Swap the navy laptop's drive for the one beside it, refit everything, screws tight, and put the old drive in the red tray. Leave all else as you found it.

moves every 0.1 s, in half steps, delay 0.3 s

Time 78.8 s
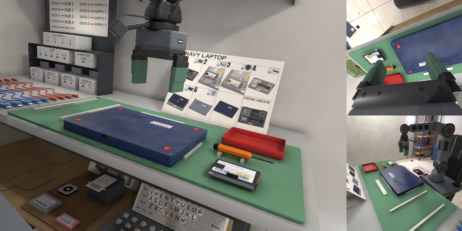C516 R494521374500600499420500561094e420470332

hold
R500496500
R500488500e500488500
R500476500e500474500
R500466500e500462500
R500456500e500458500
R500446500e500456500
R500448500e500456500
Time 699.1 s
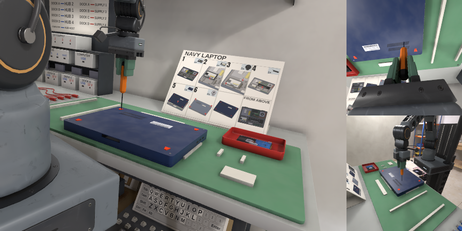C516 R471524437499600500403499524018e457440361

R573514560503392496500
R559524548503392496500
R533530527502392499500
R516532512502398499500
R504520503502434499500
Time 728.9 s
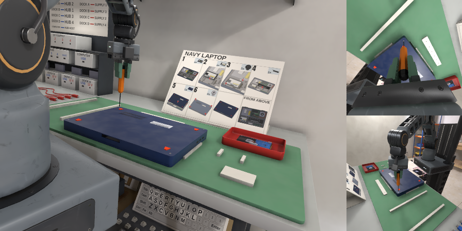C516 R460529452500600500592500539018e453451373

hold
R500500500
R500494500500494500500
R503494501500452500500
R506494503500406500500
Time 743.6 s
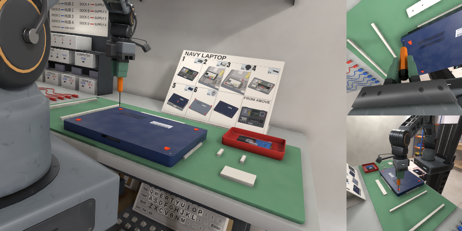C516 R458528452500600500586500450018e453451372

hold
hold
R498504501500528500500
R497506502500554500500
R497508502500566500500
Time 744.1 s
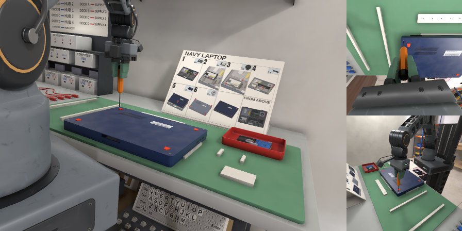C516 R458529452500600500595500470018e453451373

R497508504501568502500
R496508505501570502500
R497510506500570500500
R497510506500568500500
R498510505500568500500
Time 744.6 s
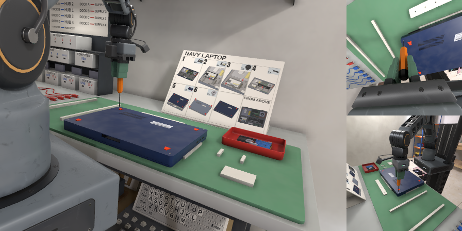C516 R458529453500600500571500429018e452451373

R498508505501568502500
R498510505500566500500
R500510504500550500500
R502510503500534500500
R501508502501526502500
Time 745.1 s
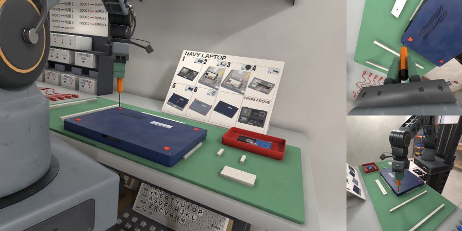C516 R457529454500600500518500402018e452452374

R501510502500524500500
R501510502500524500500
R501510502500524500500
R501510502500524500500
R501510502500524500500
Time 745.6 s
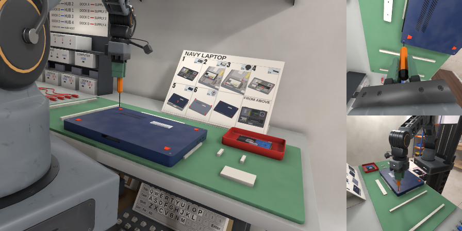C516 R457529455500600500489500401018e452453374

R502510503500524500500
R501500502500498500500
R500500500
hold
hold
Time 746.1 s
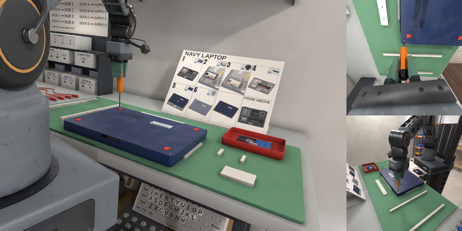C516 R457529455500600500471500404018e452453374

hold
R500494500
R501488502500508500500
R502484503500548500500
R504486507500590500500
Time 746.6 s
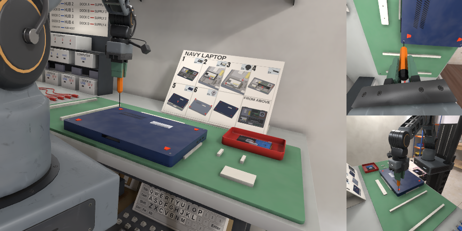C516 R457529455500600500476500403018e452453374

R507492508500612500500
R507498505498618501500
R509500504499618503500
R508500502500618500500
R509500500500620500500
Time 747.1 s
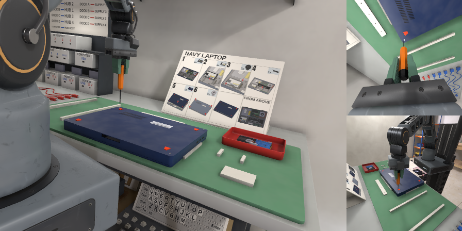C516 R458526456500600500416500446018e452454375

R509500500500620500500
R510500497500618500500
R509500495500618500500
R505498493500618500500
R504500491500618500500
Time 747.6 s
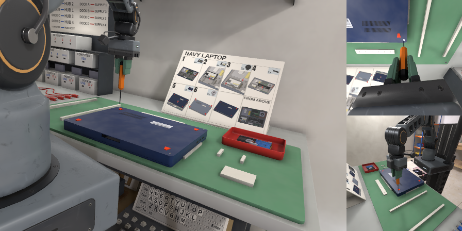C516 R460526456500600500413500549018e454454375

R502500492500620500500
R502500492500620500500
R500498491500620500500
R497498490500618500500
R495500491500618500500
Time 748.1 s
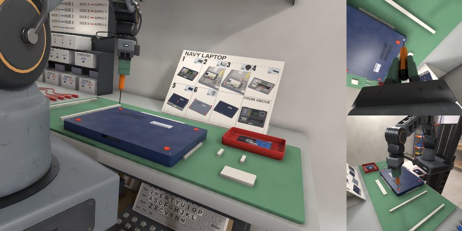C516 R461526454500600499502501600018e454452374

R494500494500618500500
R494500497500620500500
R491500496500612500500
R494500497500570500500
R497498499500528500500
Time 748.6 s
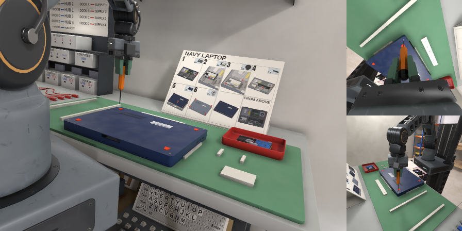C516 R460526453500600499589500545018e453450372

hold
hold
hold
hold
hold
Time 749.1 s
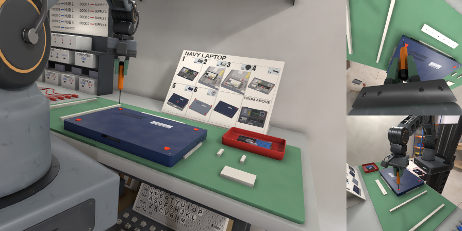C516 R459526452500600499599500514018e453450372

R502506499
R502512499
R500514500
R500510500
R500506500
R500506500502492499500
R503504501502450499500
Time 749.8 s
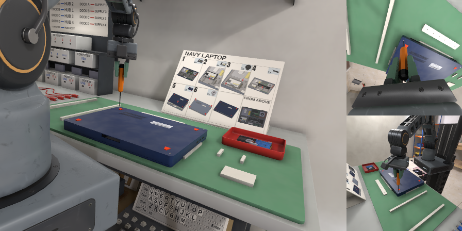C516 R459528452500600499599500514018e453451373

R506504503500406500500
R509504504500382500500
R508506507500376500500
R507506508500376500500
R503506510499376498500
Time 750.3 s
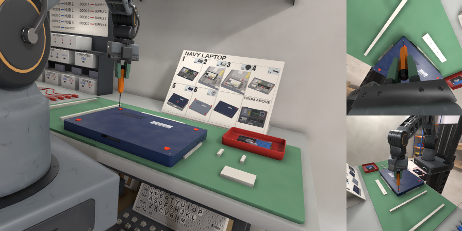C516 R461529453500600500576500565018e454451373

R500506509500376500500
R500506509500376500500
R498506508500376500500
R495506507502376499500
R494506506501376497500
